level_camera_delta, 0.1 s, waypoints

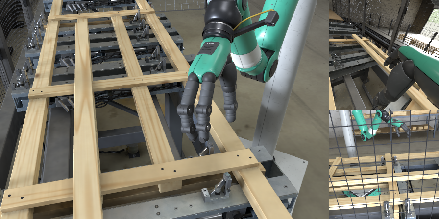R 101 362 472, 12 92 -37, -62 -22 -75, 102, tips 22 -3 153, 30 118 155, 6 119 154. Camera 680, 0 57 82, 100 0 0

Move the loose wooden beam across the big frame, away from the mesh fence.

R476512510496505494491t500505500i500498500m500499500
